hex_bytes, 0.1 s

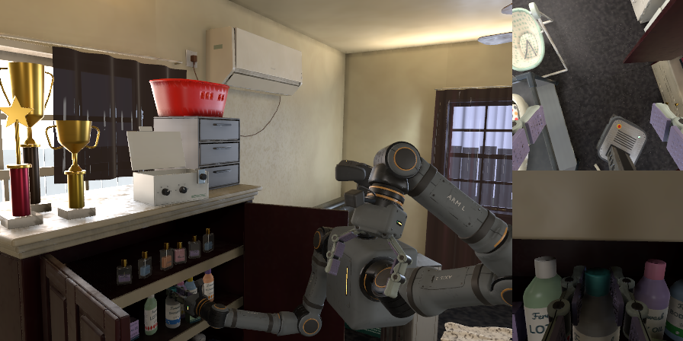R -303 613 1422, -79 -12 60, 61 -1 79, 25. L 176 262 642, -34 90 -27, -65 -2 76, 106. Camera 762, 0 11 99, 100 -1 0

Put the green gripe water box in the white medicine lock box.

7E280189E7ED7FB806CFC802804801800800800000
